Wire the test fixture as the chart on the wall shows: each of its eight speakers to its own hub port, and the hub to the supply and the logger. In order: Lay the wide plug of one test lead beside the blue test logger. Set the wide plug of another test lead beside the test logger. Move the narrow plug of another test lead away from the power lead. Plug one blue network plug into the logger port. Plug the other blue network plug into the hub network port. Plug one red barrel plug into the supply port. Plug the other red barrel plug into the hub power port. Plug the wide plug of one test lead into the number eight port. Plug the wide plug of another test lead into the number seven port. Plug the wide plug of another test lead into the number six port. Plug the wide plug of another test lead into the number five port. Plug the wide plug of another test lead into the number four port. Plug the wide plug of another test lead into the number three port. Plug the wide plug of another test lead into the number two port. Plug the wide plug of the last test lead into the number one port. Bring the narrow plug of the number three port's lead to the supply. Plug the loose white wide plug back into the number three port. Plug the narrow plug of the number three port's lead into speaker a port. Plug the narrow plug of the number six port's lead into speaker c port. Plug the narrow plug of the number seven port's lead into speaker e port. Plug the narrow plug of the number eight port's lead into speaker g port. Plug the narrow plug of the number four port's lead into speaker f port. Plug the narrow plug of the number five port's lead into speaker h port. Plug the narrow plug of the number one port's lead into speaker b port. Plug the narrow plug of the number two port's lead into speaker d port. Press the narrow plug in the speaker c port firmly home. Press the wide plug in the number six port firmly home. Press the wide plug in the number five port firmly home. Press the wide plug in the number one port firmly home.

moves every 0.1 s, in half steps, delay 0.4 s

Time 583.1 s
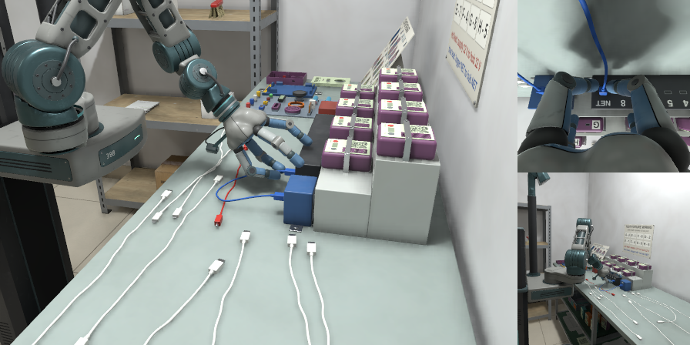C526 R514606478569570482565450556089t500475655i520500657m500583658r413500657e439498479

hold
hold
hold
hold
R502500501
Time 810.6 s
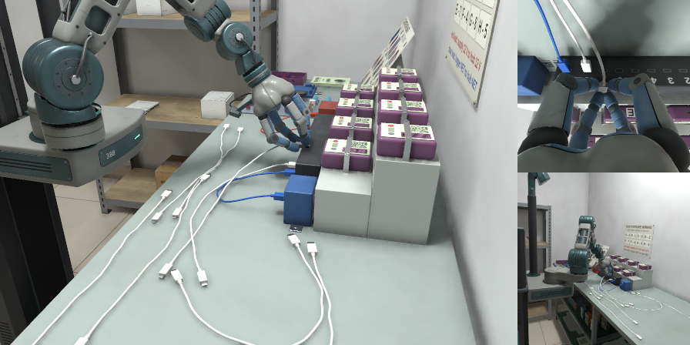C526 R525596493557581485572459555016t500476658i522500658m500511659r489500659e444494478

R487494504t500515492i478500487m500473482r528500481
R482492504t500513493i480500489m500475484r525500483
R479492505t500513494
R479494505
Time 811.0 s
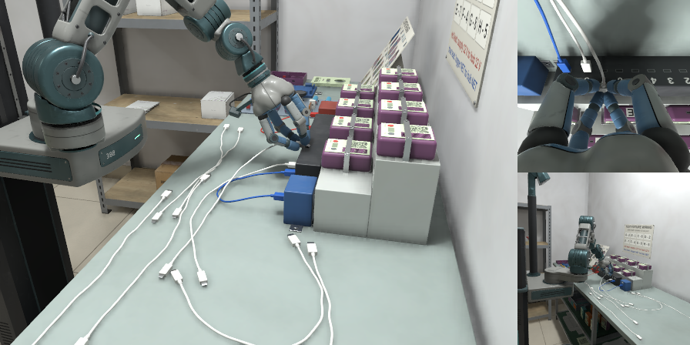C526 R524596493557581485572459555011t500479656i519500656m500509658r492500658e443494478

R483496503
R490498502e488500496
R495500502e492504498
hold
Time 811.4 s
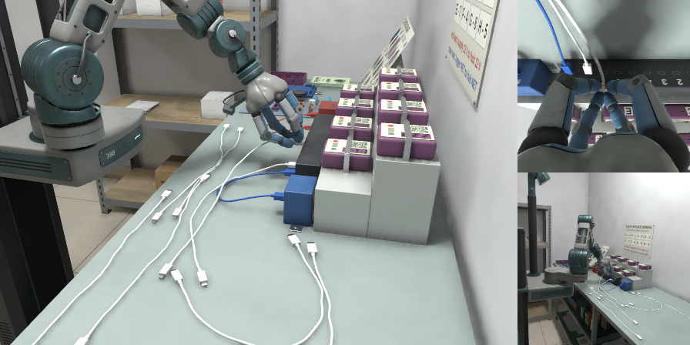C526 R521595494557581486572459555011t500478656i519500656m500509658r491500658e441493478

hold
hold
Rt500513495m500497497r504500497
Rm500505501r495500501
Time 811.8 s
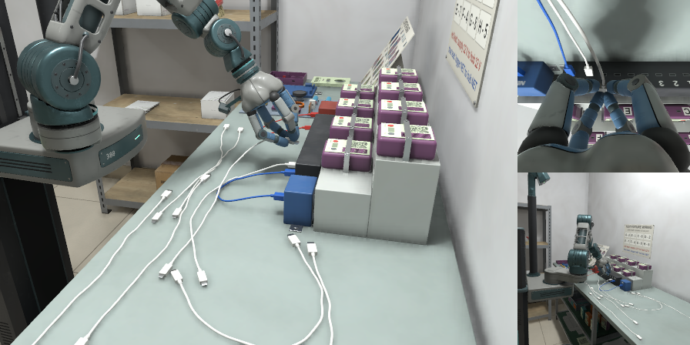C526 R519594495557581485572459555011t500478656i519500656m500509658r491500658e439493477

Rm500505500r495500500
Rt500513494m500513505r487500505
Ri481500489m500513505r487500505
Rm500513504r487500504
Rm500514503r486500503
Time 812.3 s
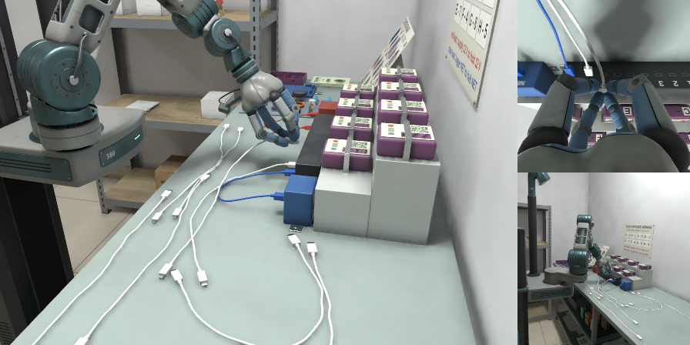C526 R519594495557581485572459555015t500478657i519500656m500512659r488500659e439493477

Rm500514503r486500503
Rm500514503r486500503
Rm500514502r486500502
Rm500514501r486500501
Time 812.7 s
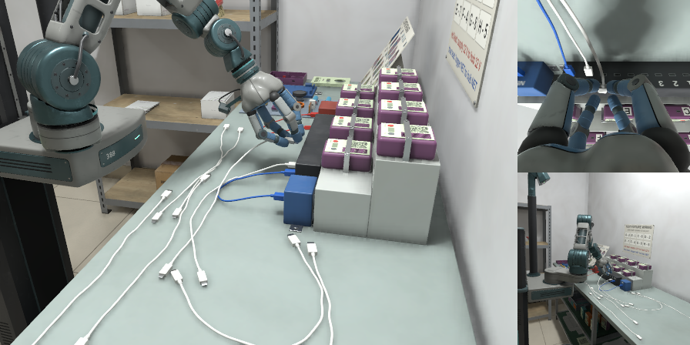C526 R519594495557581485572459555029t500478657i519500656m500526663r474500664e439493477

hold
hold
R490500502
R480504503
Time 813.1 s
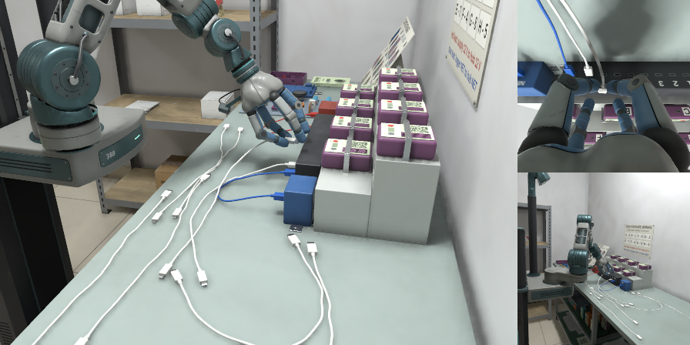C526 R519594495557581485572459555046t500478657i519500656m500543667r457500667e439493477

R470512507499502497500
R463524510497504492500
R465538511497504487500
R471546508496506487500
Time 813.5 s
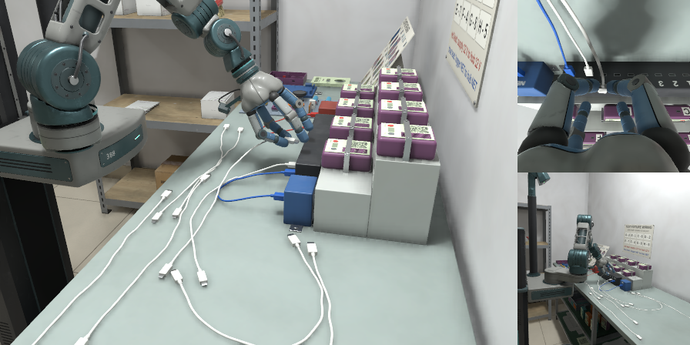C526 R518594495557581485572459555054t500478657i519500656m500551667r450500667e438493477

R482540504497506489500
R489528503497504492500
R495514502
hold
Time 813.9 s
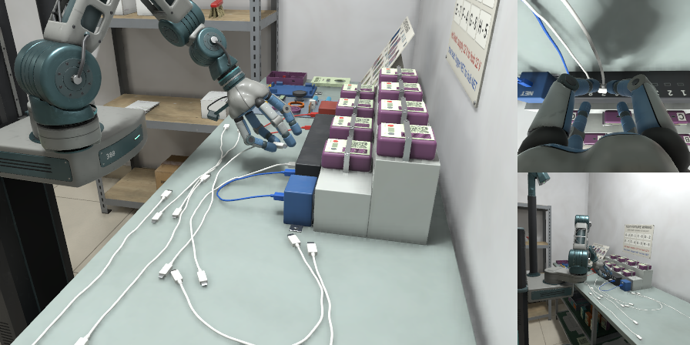C526 R511600497562577483571455554054t500478657i519500656m500551667r449500667e437496485

hold
hold
Rm500505499r495500499
hold
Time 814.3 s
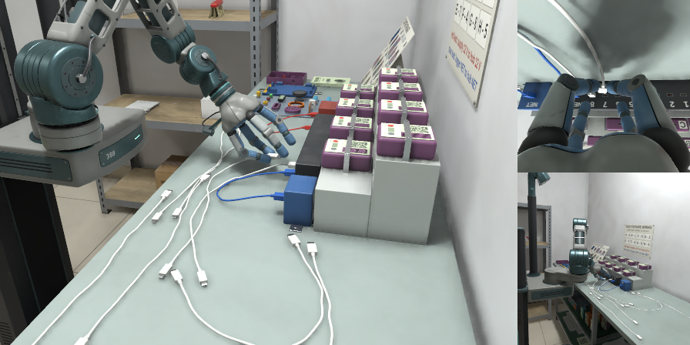C526 R509605497565573480570452553054t500478657i518500656m500551667r449500667e437499489

Rm500505499r495500499
Rm500505498r495500498
Rm500505498r494500498
Rm500505498r493500498
Rm500505498r490500498
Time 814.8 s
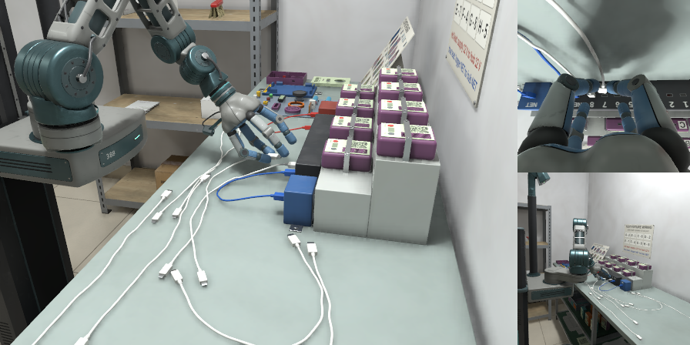C526 R509605497565573480570452553058t500478657i518500656m500555666r445500666e437499489

hold
hold
Rm500509498r489500498
Rm500509498r489500497
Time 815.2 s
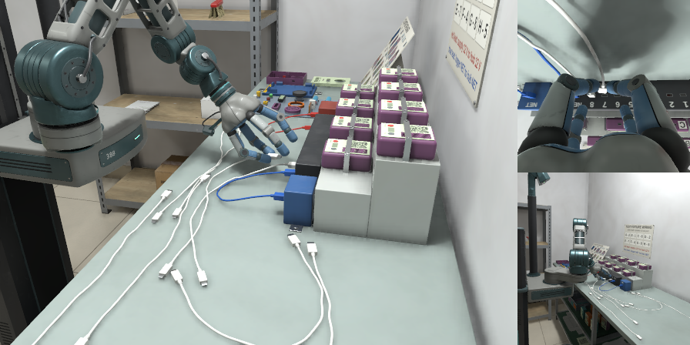C526 R509605497565573480570452553063t500478657i518500656m500560664r438500664e437499489

Rm500510498r490500497
Rm500509497r491500497
Rm500509497r490500497
Rm500509497
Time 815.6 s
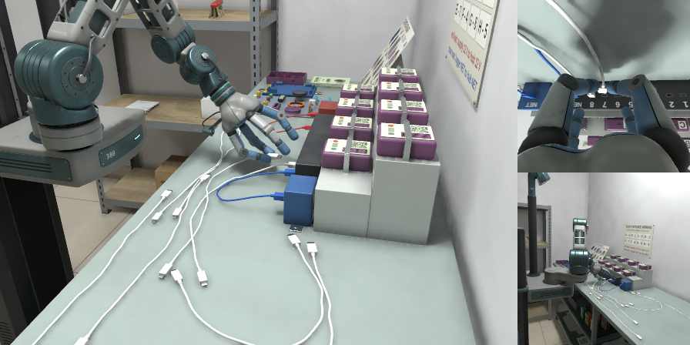C526 R509605497565573480570452553070t500478657i518500656m500567662r428500662e437499489

hold
hold
hold
R505500498498498499500
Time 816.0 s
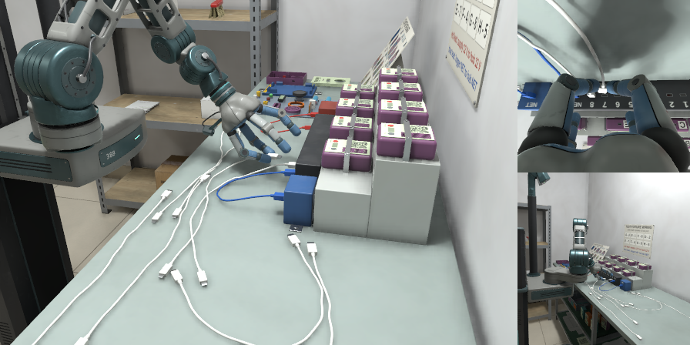C526 R509605497565573480570452553082t500478657i518500656m500579658r415500658e437499489

R514502498496498498500
R527504496494496499500
R537506494493494501500
R537504494494494499500
R530502495496494500500
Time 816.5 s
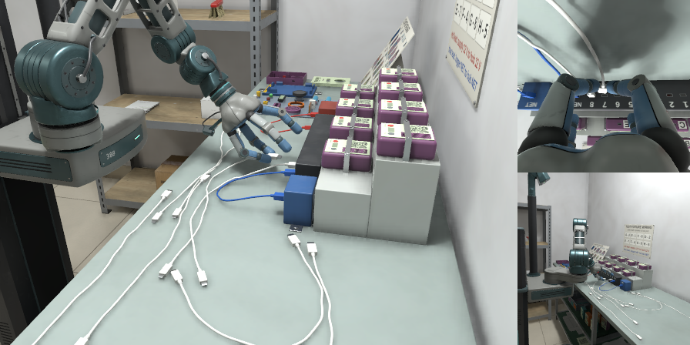C526 R510605497565573480570452554085t500478657i518500656m500583657r413500658e438500490

R520500497
R511500497498500499500
hold
R502500501
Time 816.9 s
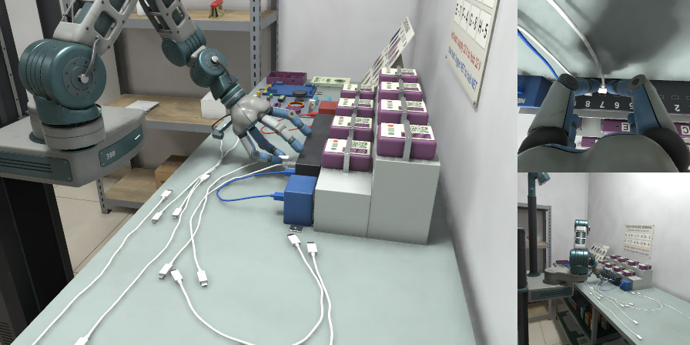C526 R517606496566572479567455559085t500478657i518500656m500583657r413500658e443501490

hold
hold
R501500498
R504500497
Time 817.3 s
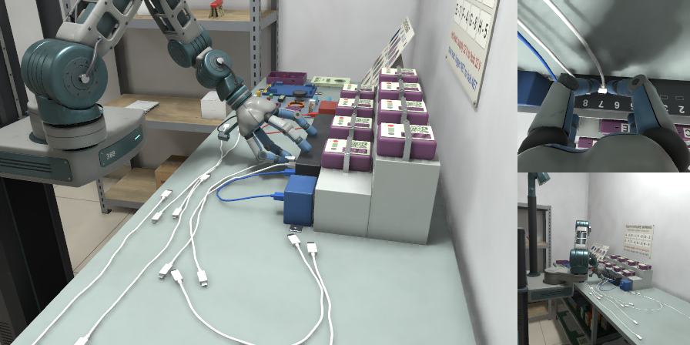C526 R519606496567571478567456560085t500478657i518500656m500583657r413500658e444502490

R509500496
R511500497
R508500497
R507498499
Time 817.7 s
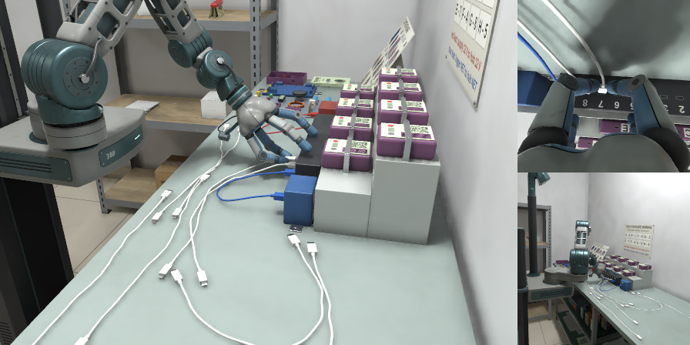C526 R519607496567571478567456559085t500478657i518500656m500583657r413500658e444502490

hold
hold
hold
R505500498
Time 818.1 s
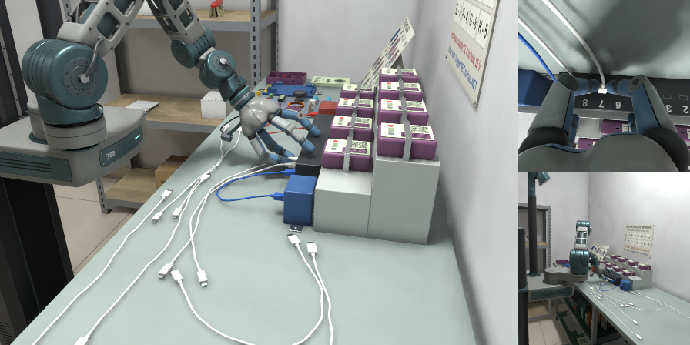C526 R521607495566572478567456559085t500478657i518500656m500583657r413500658e445502490

R506500496
R511498497
R513496496
R513496496
R512498495
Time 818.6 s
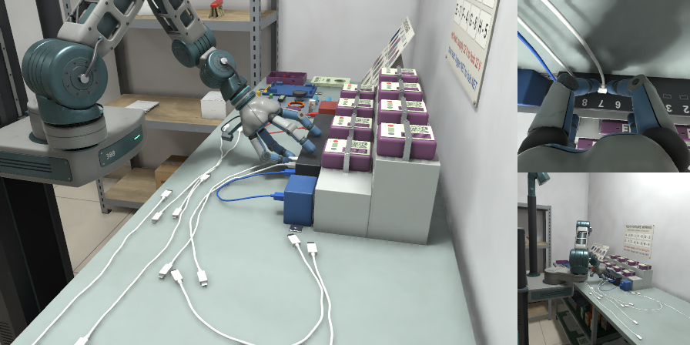C526 R521607495566572478567456560085t500478657i518500656m500583657r413500658e445502490

R512498495
hold
hold
R509498496t500508496i488500494
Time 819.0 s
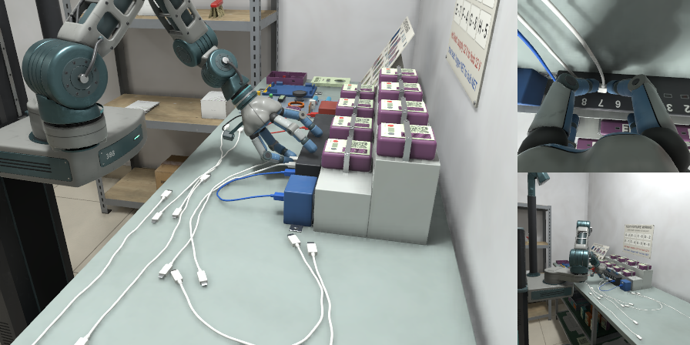C526 R522606495566572479567456559086t500478657i519500656m500583657r413500658e446502489

R508498497
R505500498
R503500499t500509497
R501500498
R501500498
hold
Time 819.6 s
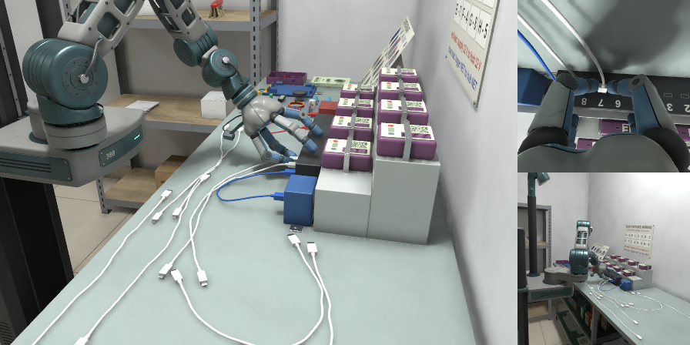C526 R522606495566572479567456559086t500477657i519500656m500583657r413500658e446502489

hold
Rt500496500i503500500
hold
R501500498t500497499i503500500
Ri503500499
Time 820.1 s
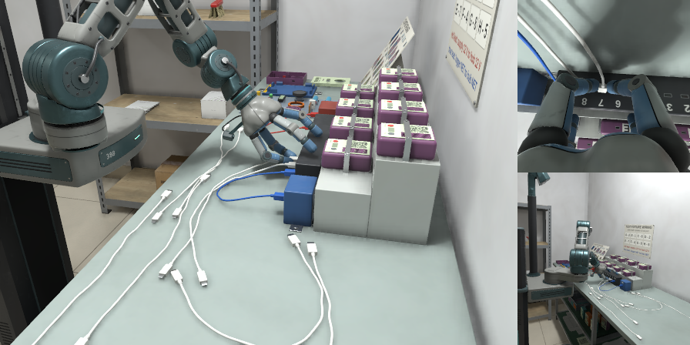C526 R522606495566572478567456559086t500477657i519500656m500583657r413500658e446502490

Rt500498500
Ri503500500
Rt500497500i503500500
hold
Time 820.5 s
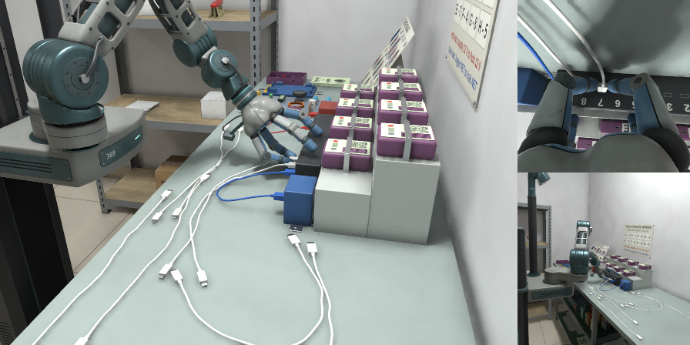C526 R522606495567571478567455559089t500475656i523500656m500583657r413500658e446502490

Ri503500499
Rt500497500i503500500
Ri504500500
Rt500497499i504500500
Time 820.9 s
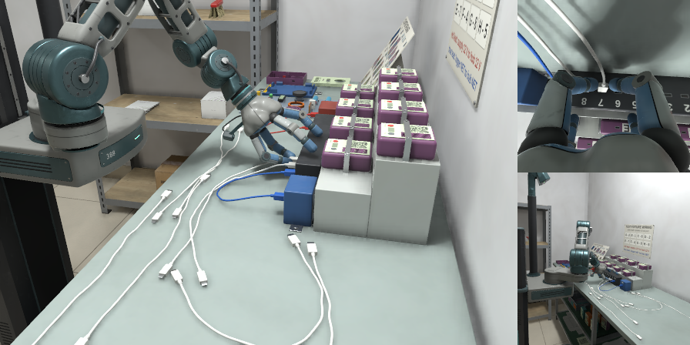C526 R522606495567571478567455559090t500474656i526500655m500583657r413500658e446502490

hold
Rt500497500i501500500
R497500501t500497500
R491500500503500499500
R487500500t500497499
R484500501504498497500i500500501
R481500502506498496500
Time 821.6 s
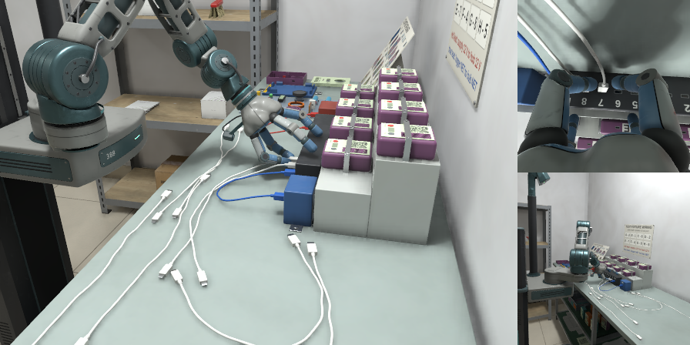C526 R522606495567571478567455559091t500472654i531500655m500583657r413500658e446502490

R482500500506500496500i499500501
R487500500506500496500i499500501
R493500501
Ri500500501
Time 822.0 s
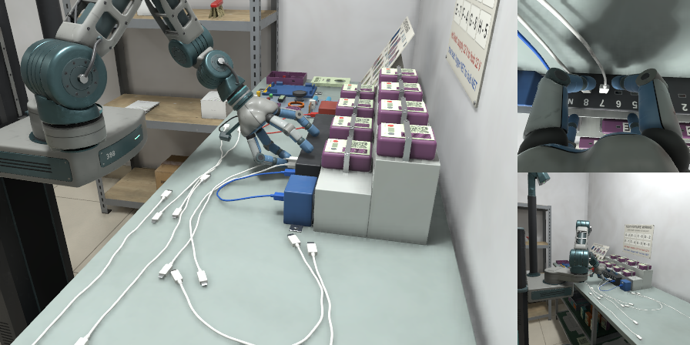C526 R519606495568571480566453559095t500469653i531500656m500583657r413500658e443501489

hold
hold
R501502503
hold
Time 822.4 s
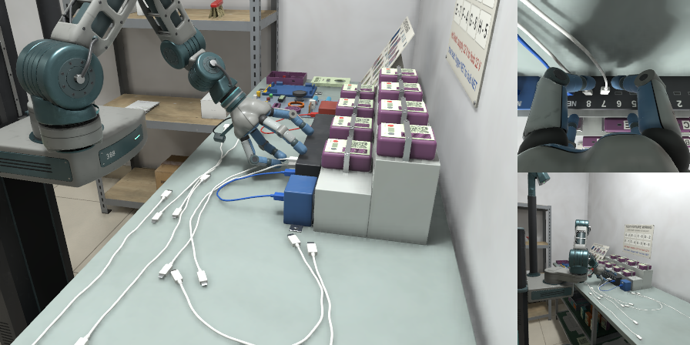C526 R516606495569570483565450557095t500468653i531500657m500583657r413500658e442501489

R500504504
R500504504
hold
R502500501
hold
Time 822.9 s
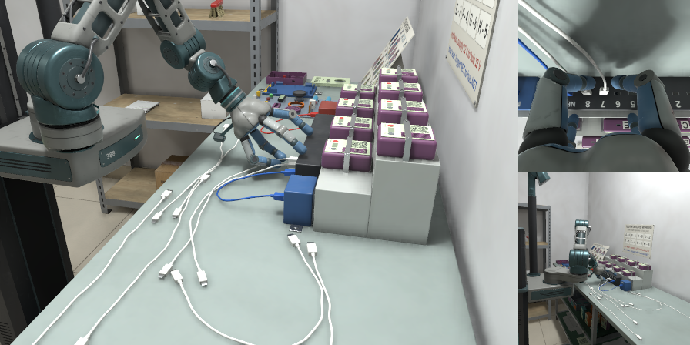C526 R517607496569570483565450557095t500468653i531500657m500583657r413500658e442501489

hold
Rt500501504i493500501
Rt500510504
Rt500510503i493500501
Rt500510503i493500501
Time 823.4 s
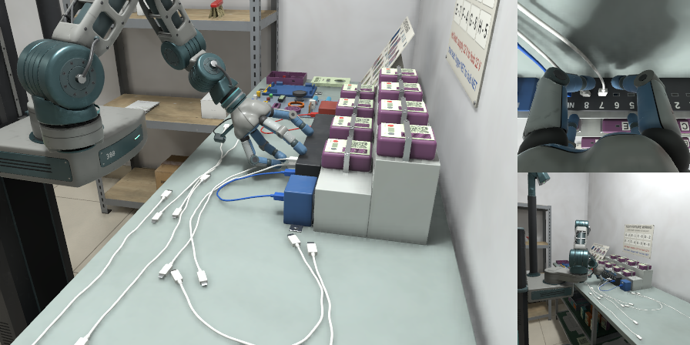C526 R517607496569570483565450557095t500468653i531500657m500583657r413500658e442501490

Rt500510500i492500500
Ri491500499
Rt500505499
hold
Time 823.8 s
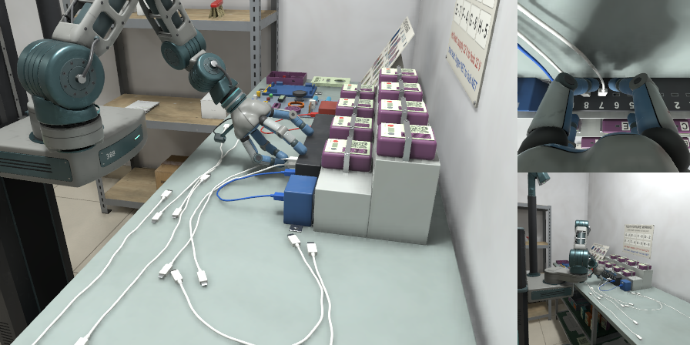C526 R517607496569570483565450557086t500477657i524500659m500583657r413500658e442501490

Ri497500499
Rt500502500i495500498
Ri494500497
Rt500502499i493500496
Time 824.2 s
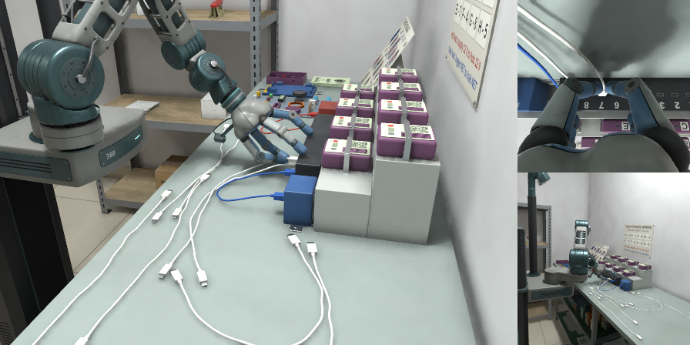C526 R517607496569570483565450557078t500486658i515500658m500583657r413500658e442501490

Ri492500496
R501498498t500502498i491500495
R504498497i491500495
R505498496t500501499i490500495
R508498493e499504493
R512498490
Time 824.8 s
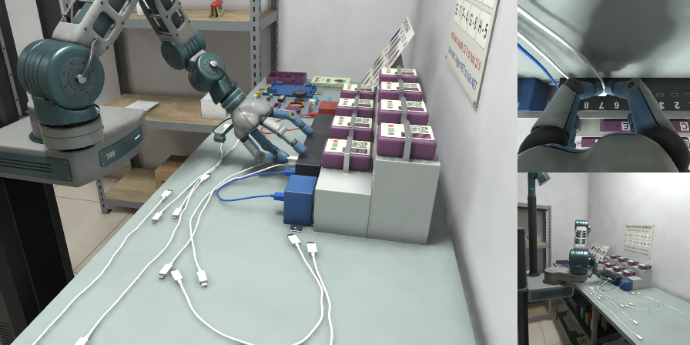C526 R517607496569570483565450557077t500487657i514500658m500583657r413500658e442501490

R516496490
R520498492t500501501i500500501
R520498492t500503501
R520498492t500505500
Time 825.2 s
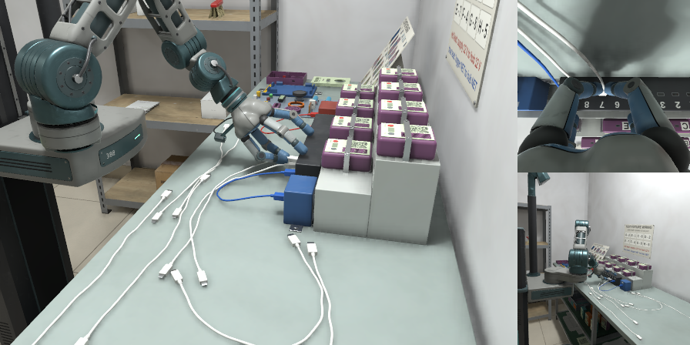C526 R517606495569571483565450557078t500485657i514500657m500583657r413500658e442501488

R515500497t500507498
Rt500509496i496500499
Rt500510494i495500498
hold
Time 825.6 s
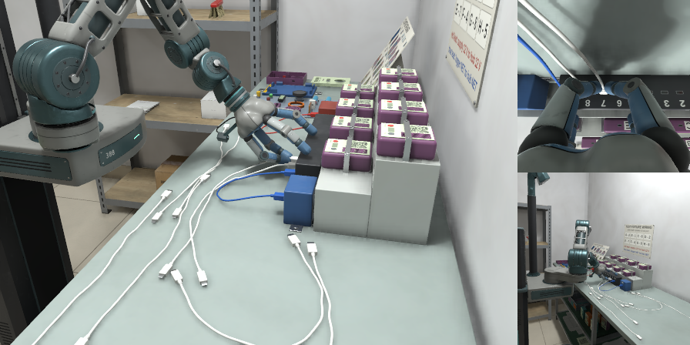C526 R519606495568571483566451557079t500484659i516500658m500583657r413500658e443501487

hold
R513498497t500501499i498500499
R510498498t500502499i496500498
R505500498t500504498i495500497
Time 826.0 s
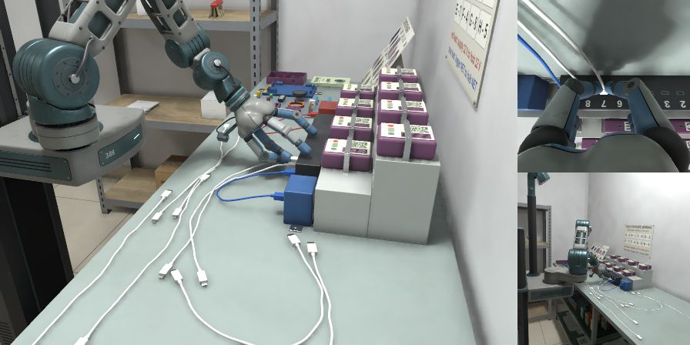C526 R519606494568571483566451557078t500485658i515500658m500583657r413500658e443501487

R500500500t500506498i493500497
R497500501t500508497i492500497
R497500501t500509496i491500496
hold
hold
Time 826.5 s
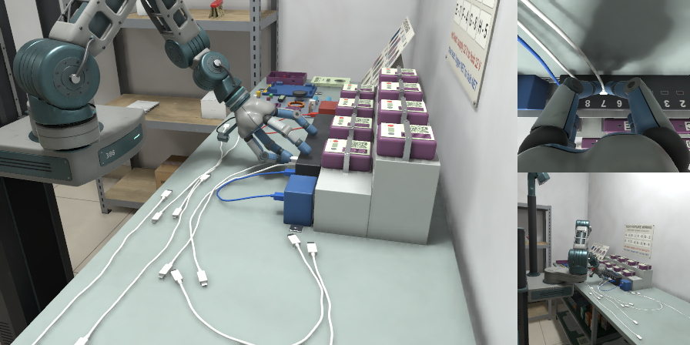C526 R519606495569571483565450557079t500485658i515500658m500583657r413500658e443501488

hold
hold
R499500502
hold
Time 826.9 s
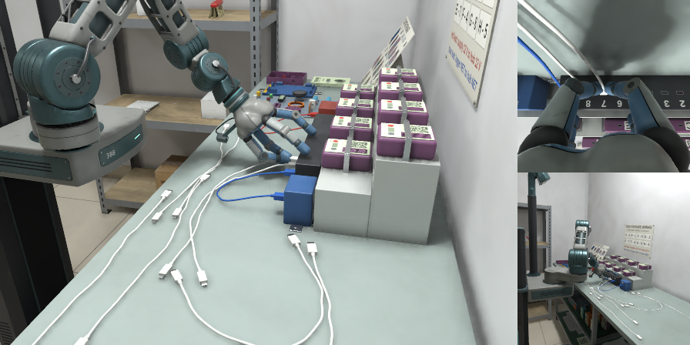C526 R518606495569570483565450557077t500486658i514500658m500583657r413500658e442501488

hold
Rt500490498i507500500
hold
Rt500490498i507500500
Rt500492500i508500500
Rt500498502i505500500
Rt500501502i502500500
hold
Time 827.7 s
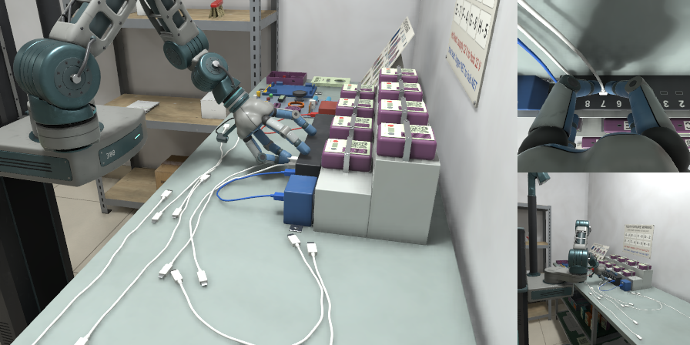C526 R518606495569570483565450557086t500478656i519500657m500583657r413500658e442501488

hold
hold
hold
hold
